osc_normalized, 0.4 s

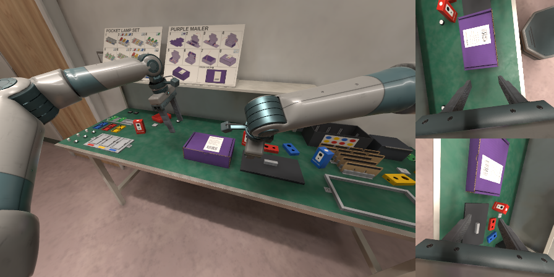R 591 -66 165, 64 -7 -77, 76 -8 64, 80. L 680 274 175, 15 -19 -97, -98 8 -17, 80. Base. Camera 142 18 492, 81 16 -57, 19 -98 0

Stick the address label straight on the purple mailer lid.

done
